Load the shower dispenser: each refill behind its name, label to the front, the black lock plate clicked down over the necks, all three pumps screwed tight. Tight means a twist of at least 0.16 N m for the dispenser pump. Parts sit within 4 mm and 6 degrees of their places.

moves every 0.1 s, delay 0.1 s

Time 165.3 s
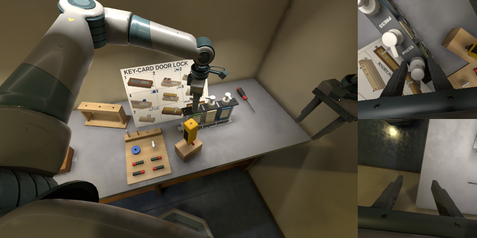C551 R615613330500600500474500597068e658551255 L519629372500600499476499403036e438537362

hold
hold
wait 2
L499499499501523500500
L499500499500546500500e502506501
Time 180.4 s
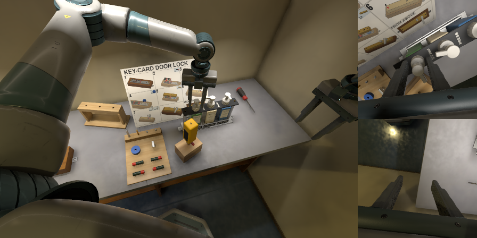C551 R615613329500600500474500597068e658551255 L519621372500600500599500487043e437532361

L494441484
L489450469500500500539e488469491
L484468453e485476492
L480484443500500501516e484482493
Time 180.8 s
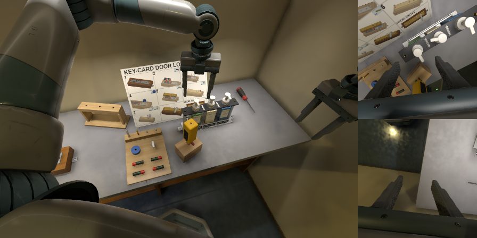C551 R615613329500600500474500597068e658551255 L517603363501600501599499487084e432521358

L480495443e486491496
L482499451e490493497
L488500468499500500500
hold
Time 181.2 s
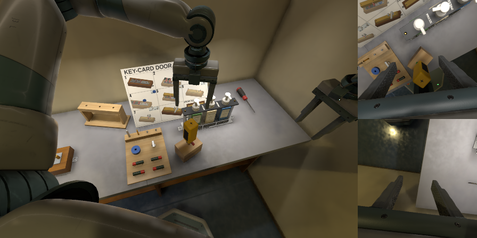C551 R615613330500600500474500597068e658551256 L511602347500600501599500487100e428518357

L497500494
hold
hold
hold
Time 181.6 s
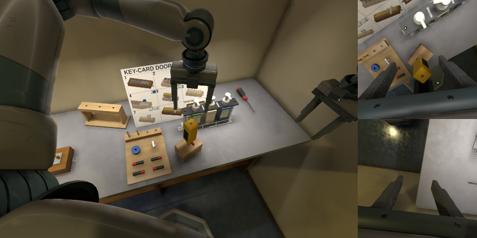C551 R615613330500600500474500597068e658551255 L510603346500600500599500487100e428518356

hold
hold
hold
hold
